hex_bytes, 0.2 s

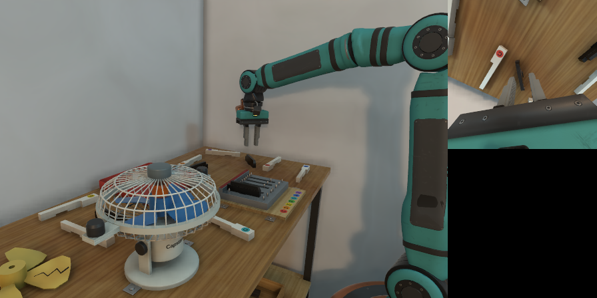R 109 279 1108, 0 100 -1, -95 0 -30, 28. Camera 373, 1 27 96, 100 -2 0

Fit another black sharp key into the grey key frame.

7777C68757F07F6846BE6
